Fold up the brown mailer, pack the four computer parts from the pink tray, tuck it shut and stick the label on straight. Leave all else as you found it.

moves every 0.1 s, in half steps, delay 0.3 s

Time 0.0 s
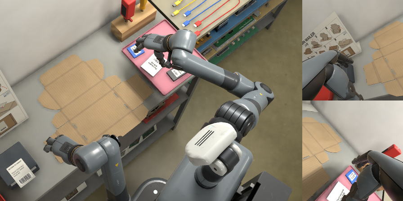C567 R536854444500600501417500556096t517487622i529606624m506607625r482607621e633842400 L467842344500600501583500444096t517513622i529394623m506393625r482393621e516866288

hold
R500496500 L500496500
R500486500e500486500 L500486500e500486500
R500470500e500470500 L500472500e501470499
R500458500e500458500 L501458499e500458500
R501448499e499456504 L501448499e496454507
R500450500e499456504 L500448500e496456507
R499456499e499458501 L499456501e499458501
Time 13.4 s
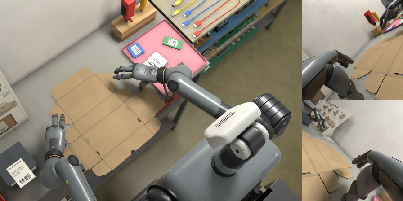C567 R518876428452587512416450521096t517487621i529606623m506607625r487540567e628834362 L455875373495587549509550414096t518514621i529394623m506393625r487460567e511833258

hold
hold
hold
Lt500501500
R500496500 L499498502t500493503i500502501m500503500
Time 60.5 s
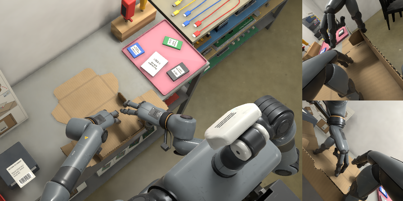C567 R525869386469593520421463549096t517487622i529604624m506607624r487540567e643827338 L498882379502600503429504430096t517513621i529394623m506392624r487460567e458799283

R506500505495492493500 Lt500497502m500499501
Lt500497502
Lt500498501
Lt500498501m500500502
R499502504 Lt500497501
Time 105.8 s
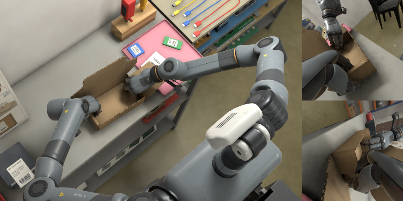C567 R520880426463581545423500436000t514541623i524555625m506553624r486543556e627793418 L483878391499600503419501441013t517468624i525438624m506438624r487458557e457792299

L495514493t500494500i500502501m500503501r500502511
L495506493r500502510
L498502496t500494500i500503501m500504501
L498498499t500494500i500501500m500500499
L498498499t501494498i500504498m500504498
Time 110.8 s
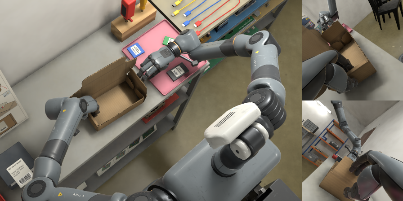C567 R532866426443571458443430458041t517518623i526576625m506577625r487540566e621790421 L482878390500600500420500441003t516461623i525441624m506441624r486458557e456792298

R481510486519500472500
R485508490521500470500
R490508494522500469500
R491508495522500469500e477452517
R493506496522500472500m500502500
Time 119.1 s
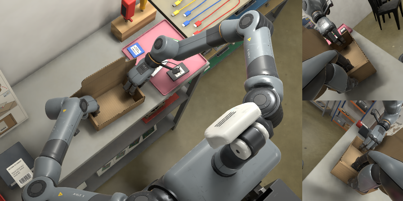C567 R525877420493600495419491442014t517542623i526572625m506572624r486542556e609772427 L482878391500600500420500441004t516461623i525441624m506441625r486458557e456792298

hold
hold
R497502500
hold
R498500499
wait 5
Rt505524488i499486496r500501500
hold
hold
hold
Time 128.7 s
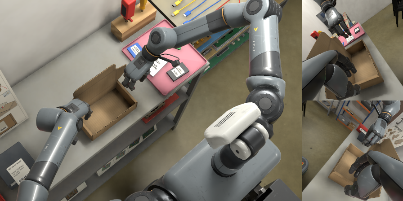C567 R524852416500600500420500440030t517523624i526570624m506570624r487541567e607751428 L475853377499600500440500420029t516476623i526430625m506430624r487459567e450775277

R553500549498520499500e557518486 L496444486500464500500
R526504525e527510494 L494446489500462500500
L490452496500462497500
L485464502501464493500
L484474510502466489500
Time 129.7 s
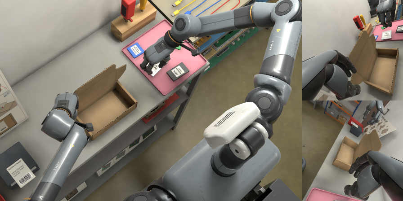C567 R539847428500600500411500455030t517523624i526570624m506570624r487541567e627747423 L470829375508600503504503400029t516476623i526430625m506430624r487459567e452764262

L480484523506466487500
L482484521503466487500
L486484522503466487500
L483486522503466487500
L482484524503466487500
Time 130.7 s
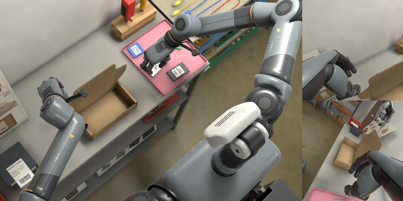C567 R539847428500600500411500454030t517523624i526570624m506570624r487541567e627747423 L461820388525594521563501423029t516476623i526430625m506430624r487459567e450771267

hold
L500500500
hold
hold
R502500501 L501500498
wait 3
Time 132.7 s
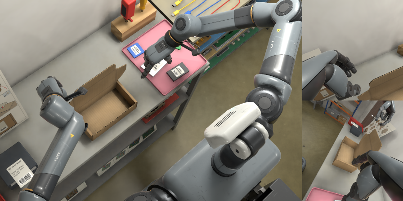C567 R540847429500600500411500455070t516487622i529605624m506543578r487541567e627747423 L461820388526594522565500424029t516476623i526430625m506430624r487459567e450771268

R500548500e501546498 L502548501e500546500
R500550500e500548500 L500550500e500548500
R500550500e500548500 L500548500e500548500
R500540500e503542500 L500540500e500544500
R500524500e504528498 L500524500e500528500
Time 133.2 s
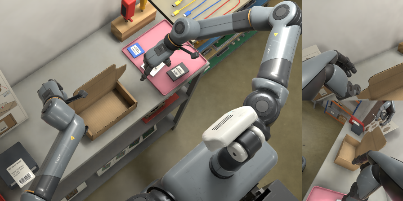C567 R540854429500600500411500455071t517487622i529605624m506544575r487541567e627754423 L461827388526594522565500424029t516476623i526430625m506430624r487459567e450778268

Re504510498 L501508498
hold
hold
hold
R500500500
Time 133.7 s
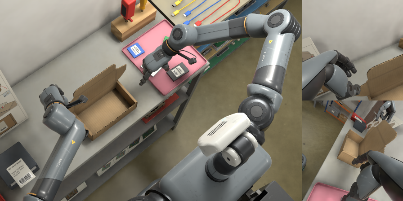C567 R540863429500600500411500454071t517487622i529605624m506544575r487541567e627763423 L461835389526594522565500424029t516476623i526430625m506430624r487459567e450786268

R516504509t500501500i500499500
R550510531500498500500t500507502i499493502m500500499r500500499
R580516549502496501500t500503501i500499500m500499500
R590518552500494503500i500499501
R590518552499494502500
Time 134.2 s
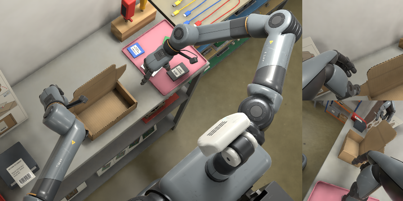C567 R542863430500600500411500454070t517488622i529604624m506544575r487541567e628763423 L461835388526594522565500424029t516476623i526430625m506430624r487459567e450786268

R587518552r500500501
R569516542501496498500m500501500
R536508523
hold
hold
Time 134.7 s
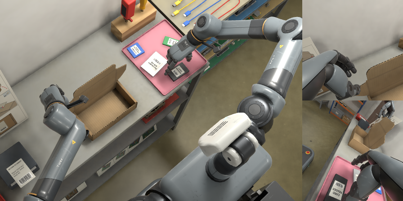C567 R566868444499600500413499451066t516490623i529602625m506543575r487541567e638766418 L461835388526594522565500424029t516476623i526430625m506430624r487459567e450786268

hold
hold
R494532495
R487560491498498499500e469524520
R490560494e470526519
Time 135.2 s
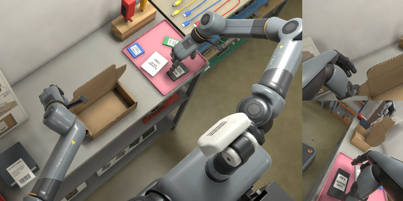C567 R568869446500600501414500450066t516490623i529602625m506544575r487541567e639766418 L461835388526594522565500424029t516476623i526430625m506430624r487459567e450786268

R496544499e482522511
R501532498502500501500e489516506
R501522496e495510503
R501510498e499510502
Re500504500
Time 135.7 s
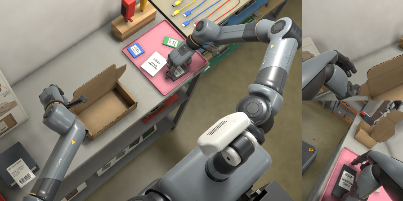C567 R566881445500600499414500449066t516490623i529602625m506544575r487541567e634771421 L461836389526594522565500424029t516476623i526430625m506430624r487459567e450786268

hold
Rt501500500
Rt501504501i500496501
R500504500t500507501i499494500
Rt500508501
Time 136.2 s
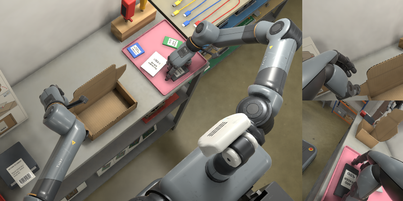C567 R566883445499600500414500449067t516490623i529602625m506544575r487541567e633773422 L461835388526594523565500424029t516476623i526430625m506430624r487459567e450787268

Ri499494500
Rt500506501i499492501
R502506501t500506501i499492501
Ri499492501
Rt500506500
Ri499492499
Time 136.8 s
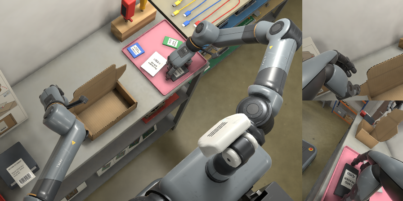C567 R566882445499600500414499449060t517495623i528598624m506544575r487541567e633773422 L461835388526594523565500424029t516476623i526430625m506430624r487459567e450787268

Rt500506500
Rt501504501i500496501
Rt500512501i499491502m500500499r500500498
Rt501519502i499483502m500500497r500500497
Rt501524501i498478501
Rm500500497r500500497
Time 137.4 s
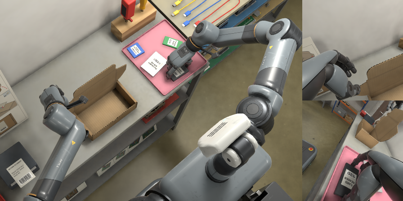C567 R566882445500600500414500449056t516497623i528594623m506544575r487541567e633773422 L461835388526594523565500424029t516476623i526430625m506430624r487459567e450787268

Rt502524501i498477500m500500497r500500497
Rm500500497r500500497
Rm500500497r500500497
hold
Rm500500497r500500497
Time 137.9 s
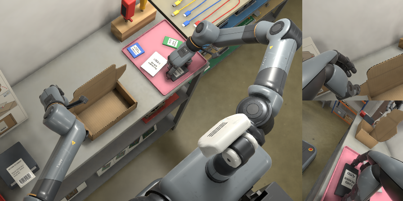C567 R566882445499600500414499449054t515498623i528593625m506544571r487541563e633773422 L461835388526594523565500424029t516476623i526430625m506430624r487459567e450787268

hold
hold
Rm500500497r500501498
hold
hold
R502496501
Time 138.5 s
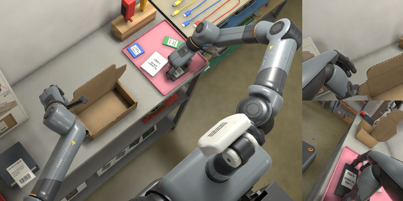C567 R566882445499600500414499449054t515499623i528593625m506544566r487541558e633773422 L461835388526594523565500424029t516476623i526430625m506430624r487459567e450787268

R498478499
R484450494
R469432484500498500500t504523500m500501500r500501500
R454426473
R441434467500496500500
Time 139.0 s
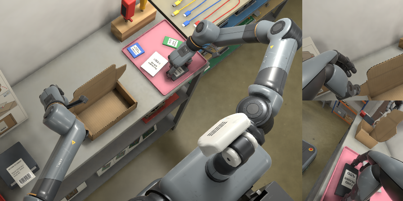C567 R566880445500600500414500449053t515499623i528593625m506544564r487542557e634772421 L461836389526594522565500424029t516476623i526430625m506430624r487459567e450787268

R427458462
R416482456498496499500
R412494455498494499500
R412494452500494500500e439496521
R414494446e439496518
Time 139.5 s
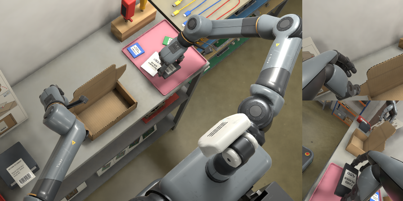C567 R553864437499600501415500447054t515499623i528593625m506545564r486543557e633764421 L461835388526594523565500424029t516476623i526430625m506430624r487459567e450786268

R420498440e441500515
R421500439e438502513
R421500439e431498509
R421498439
R422498437500498500500
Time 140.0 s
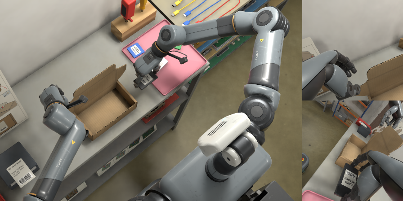C567 R531863425500600500417500444054t515499623i528593625m506545564r486543557e617764426 L461835388526594522565500424029t516476623i526430625m506430624r487459567e450786268

R422498437
R424500438
R427510447500500503500t505523501
R436524457
R456542475
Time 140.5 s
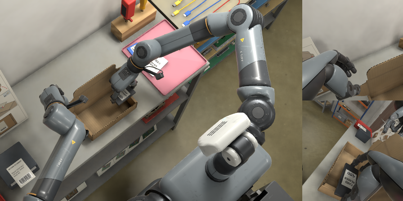C567 R510863408501600500418500443054t515499623i528593625m506545564r486543557e597763427 L461835388526594522565500424029t516476623i526430625m506430624r487459567e450786268

R475556492
R490562499
R496558502t502523500
R500546503
R500530503
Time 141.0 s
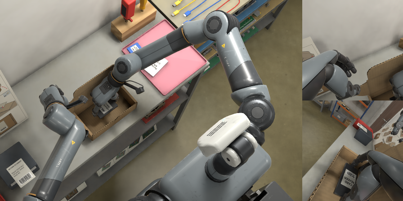C567 R493871397500600500418500443054t517498624i528593625m506545564r486543557e581771425 L461835388526594522565500424029t516476623i526430625m506430624r487459567e450786268

R499514502
hold
hold
hold
Rt501512501i499488501
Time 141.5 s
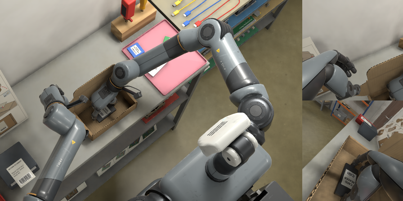C567 R492882398500600500418500443054t517499623i528593625m506545564r486543557e579780424 L461835388526594522565500424029t516476623i526430625m506430624r487459567e450786268

Rt500500501i500499500
Rt500499500i500501500
Rt500499500i500502500
Rt500499500i500502500
Rt500498500i500502500
Rt501494500i501505500m500499504r500499504
Rt501496500m500500506r500498506
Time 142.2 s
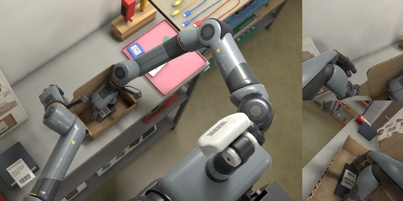C567 R493882398500600500418499443057t516496623i528595625m506545564r486543557e579780424 L461835388526594522565500424029t516476623i526430625m506430624r487459567e450786268

Rm500500506r500498507
Rm500500506r500499505
Rm500499505r500500504
R500498500m500499504
R500486500r500500502
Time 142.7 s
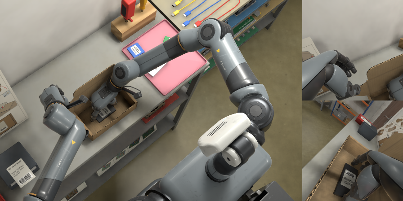C567 R493882398500600500418499443065t517491623i529601625m506545568r487541561e579780424 L461835388526594522565500424029t516476623i526430625m506430624r487459567e450786268

R501464498
R501460498
R501478498
R501494498
R500500500
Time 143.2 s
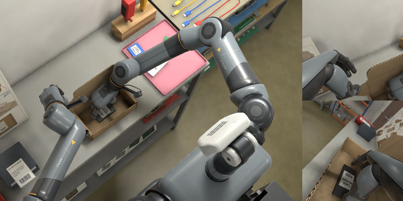C567 R493878398499600500418499443065t517491623i529601625m506544574r487540567e580777425 L461835388526594522565500424029t516476623i526430625m506430624r487459567e450786268

hold
R507478501t500506500i499494500
R521436503
R542422516500502500500t500502500i500499500
R566446537500506500500t500508501i500493501m500500499r500500499
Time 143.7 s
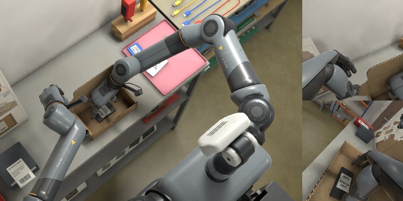C567 R493875398500600500418499443065t517491623i529601625m506544574r487540567e580775425 L461835388526594522565500424029t516476623i526430625m506430624r487459567e450786268

R583474554500508500500t500501500i500499500m500500501r500499500
R586492562498510499500r500499500
R586500565498510499500m500500501r500500501
R585502564498510499500
R585500564498510499500
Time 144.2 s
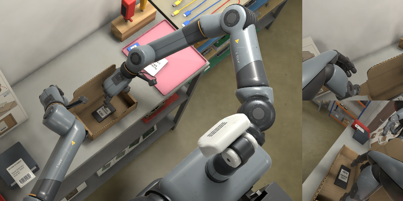C567 R506862405499600501416499446051t517500624i528593626m506544574r487540566e596762427 L461835388526594523565500424029t516476623i526430625m506430624r487459567e450786268

R585500564501510498500
R573502559501514498500
R553506552498522499500
R533506542498530499500
R519506530500536500500
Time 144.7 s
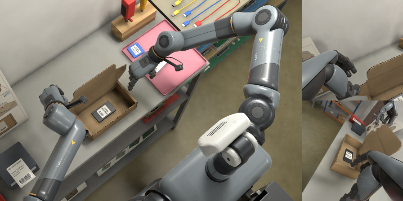C567 R527862421499600500411499454055t517498624i528595625m506544575r487540567e619762425 L461835388526594523565500424029t516476623i526430625m506430624r487459567e450786268

R510506525501538498500
R510506525501538498500
R509506524502538501500
R507506525500540500500
R507506525500540500500
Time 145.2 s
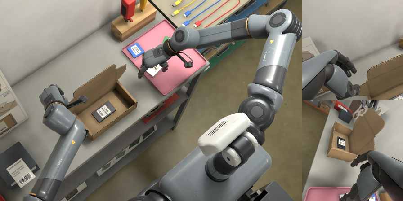C567 R538863433500600500402500482055t517498624i528595625m506544575r487540567e628762422 L461835388526594522565500424029t516476623i526430625m506430624r487459567e450786268

R507506525500538500500
R507508525501538498500
R507508525501538498500
R507508525500538500500
R509506526502538501500
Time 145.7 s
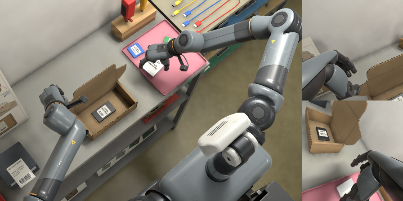C567 R540865440500600499402500518055t517498624i528595625m506544575r487540567e629759421 L461835388526594522565500424029t516476623i526430625m506430624r487459567e450786268

R506506527503540500500e490496502
R507508525501540498500e495504503
R509508524501538498500e500508503
R506506524500538500500e502514504
R507506519500530500500e503514503
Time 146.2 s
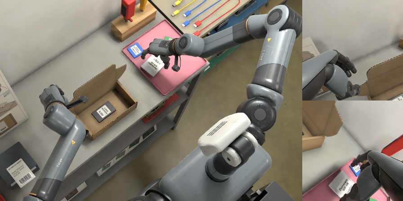C567 R542867447499600500415499553055t517498624i528595625m506544575r487540567e625756422 L461835388526594522565500424029t516476623i526430625m506430624r487459567e450786268

hold
hold
hold
hold
R500532503e495530509
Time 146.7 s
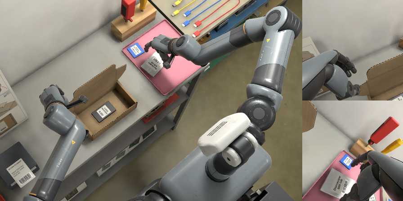C567 R544869452500600500433500574055t517498624i528595625m506544575r487540567e625759423 L461836388526594522565500424029t516476623i526430625m506430624r487459567e450787268

R502562504e497558513
R500562503e502560510
R500544503e500548506
R500530500e503532503
R500520497e502524501
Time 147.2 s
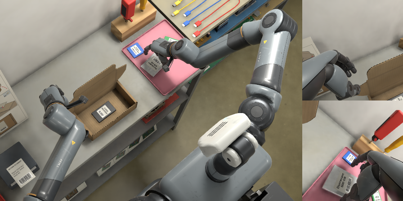C567 R544877453500600500433500574055t517498624i528595625m506544575r487540567e624764424 L461836388526594523565500424029t516476623i526430625m506430624r487459567e450786268

R500510497e503516500
hold
hold
Rt500503500i500496500
R501504498t500506499i499494499
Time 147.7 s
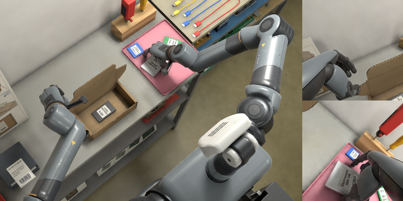C567 R544882453499600500433499574055t517498623i528595625m506544575r487540567e625772425 L461835388526594523565500424029t516476623i526430625m506430624r487459567e450786268

hold
Rt500507496i499492495
R500506500t500507494i499493494
R500506500t501506493i500494493
Rt501505500i500497502m500500499r500500499
R500500500t500509504i499489503m500500497r500500497
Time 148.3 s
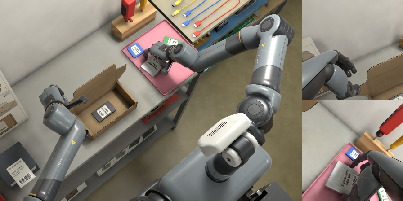C567 R544882453499600500433500574047t517503622i527589623m506544575r487540567e625772425 L461835388526594523565500424029t516476623i526430625m506430624r487459567e450786268

R500500500t501516504i499482502
Rt501519501i499481499m500500497r500500497
Rt502519498i499481497m500500497r500500497
Rm500500497r500500497
Rm500500497r500500497
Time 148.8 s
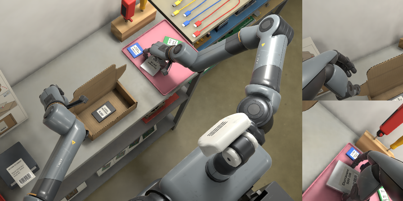C567 R544882453499600500433499574043t516506621i527586622m506544573r487540565e625773425 L461835388526594523565500424029t516476623i526430625m506430624r487459567e450786268

Rm500500497r500500497
R502504501
R502492501m500500497r500501497
R501476498502498501500
R498456490502486501500t502516497m500500497
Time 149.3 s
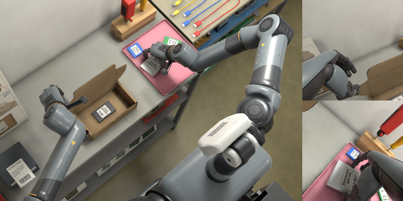C567 R544882453500600499433500574041t516508621i527587621m506544568r487540560e625772425 L461835388526594523565500424029t516476623i526430625m506430624r487459567e450786268

R494442479500474500500m500501498r500501499
R491438474500466500500
R490444472500464500500
R491460474500462500500
R493476475500462500500t500503500i500498500m500500499r500501499
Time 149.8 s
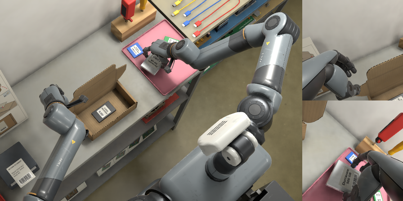C567 R543874451500600500426500567041t516509621i527588621m506544564r487541557e628767423 L461835389526594522565500424029t516476623i526430625m506430624r487459567e450786268

R494488476500462500500t499483501i502515498m500499511r500498510
R493494478500462500500t499485496i501513494
R491496476498462499500
R491496474498464499500t500498493i500500493
R493498481500472500500t500503493i500497495
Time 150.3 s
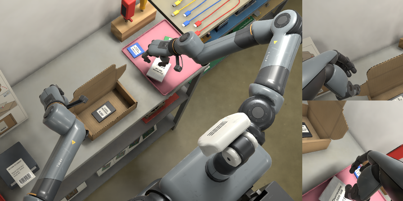C567 R541865444500600501407499537020t518521619i526571619m506544565r487542558e631760421 L461835388526594522565500424029t516476623i526430625m506430624r487459567e450786268

Rt500505494i500496497
Rt500505496i500496499
R500500500500500500500t500505498i499495500
R500500500t500504499i499495500
Rt500504499i500495500
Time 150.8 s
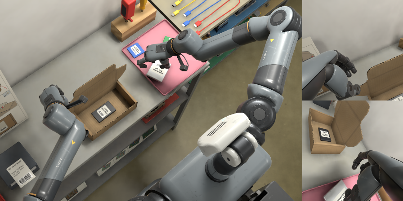C567 R539864438500600501401500511031t517513610i527577609m506544575r487540567e627757421 L461835388526594522565500424029t516476623i526430625m506430624r487459567e450786268

Rt500505500i499495500
Rt500504500i500495500
Rt500503500i500495500
Rt500503500i500495500
Rt500503500i500495500
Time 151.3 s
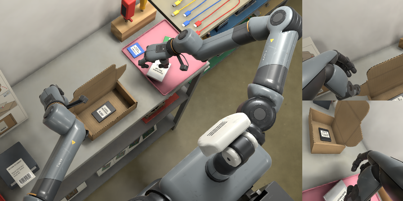C567 R539864439500600501401500511021t517519608i526570609m506544575r487540567e627757421 L461835388526594522565500424029t516476623i526430625m506430624r487459567e450786268

Rt500504500i500495500
Rt500504500i500495500
Rt500504500i500495500
Rt500504500i500495500
Rt500504500i500495500
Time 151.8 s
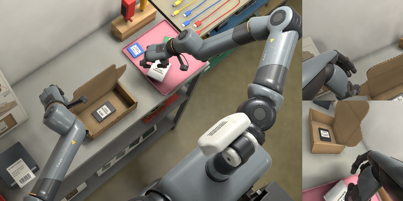C567 R539864439500600501401500511012t517525608i525562609m506544575r487540567e627757421 L461835388526594522565500424029t516476623i526430625m506430624r487459567e450786268

Rt500504500i500495500
Rt500504500i500495500
Rt500504500i500496500
Rt500502500i501506500
R505504504500508500500t500495500i501513500
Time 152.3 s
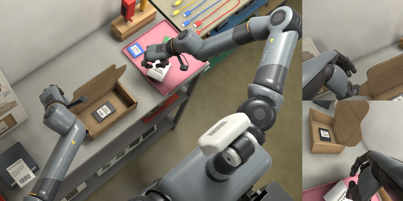C567 R539864439500600501401500511003t517530608i525555609m506544575r487540567e627757421 L461835388526594522565500424029t516476623i526430625m506430624r487459567e450786268

R511510509500516500500t500489501i502518500
R515514510500520500500t500484500i502518500
R515514510500522500500t500484504i502518505
R514512512500522500500t500484510i502518512
R514512512500520500500t499483514i501518515
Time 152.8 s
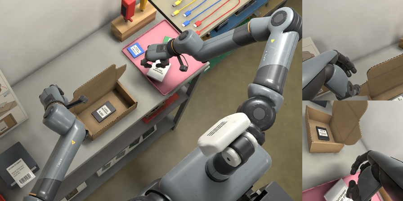C567 R540865440500600501401500516008t517529608i525563609m506544575r487540567e629758421 L461835388526594522565500424029t516476623i526430625m506430624r487459567e450786268

R514514512500520500500t500485511i501511510
R512514511500520500500t500490505i500505503
R512514511500520500500i500503500
R515512510500520500500t500498500
R515512510500520500500i500502500
